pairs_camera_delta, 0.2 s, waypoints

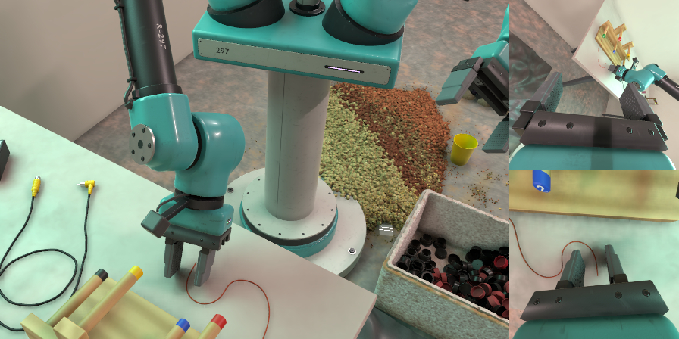R -96 145 766, -17 96 22, -95 -22 21, 35. L 302 -67 730, -59 79 -19, -73 -62 -28, 94. Camera 662, 1 -71 -70

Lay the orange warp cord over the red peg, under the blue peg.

R: position x=+0 y=+2 z=+2 grip=-34
